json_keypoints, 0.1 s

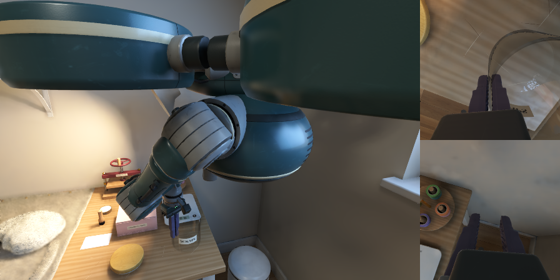R 390 -506 332, 45 -36 -82, -56 -83 6, 26. L 254 -17 90, 0 1 -100, -26 -97 -1, 4. Camera -138 454 647, 44 -84 -30, -88 -47 2
{"right": {"points": [336.1, -462.9, 430.3, 402.8, -486.7, 330.8, 377.4, -524.7, 333.4]}, "left": {"points": [254.0, -17.5, 210.1, 251.1, -28.5, 90.0, 257.3, -5.2, 90.1]}}

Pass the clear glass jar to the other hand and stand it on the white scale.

{"right": {"points": [323.3, -424.9, 415.3, 382.6, -441.5, 309.8, 359.0, -480.7, 312.6]}, "left": {"points": [264.1, -27.5, 241.3, 261.6, -37.5, 121.3, 266.7, -18.1, 121.3]}}
